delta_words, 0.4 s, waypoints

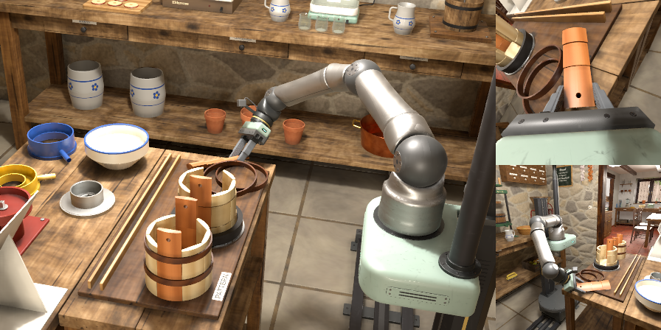R 10 1012 1778, -52 65 -56, -40 39 83, 53. Base. Camera 1042, 2 50 86, 100 -4 0

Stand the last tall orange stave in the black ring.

R up 18 near 1 cw 1 tipright 1 close 10 B500500500
